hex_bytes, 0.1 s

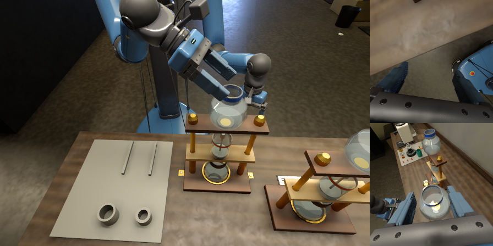R 81 252 349, 77 58 -28, -35 1 -94, 66. L 241 569 557, 1 100 -9, -80 6 60, 94. Base. Camera 648, -2 74 68, 100 2 0

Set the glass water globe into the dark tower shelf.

7F67D574E7F87FE800000800800800800800800000800800800
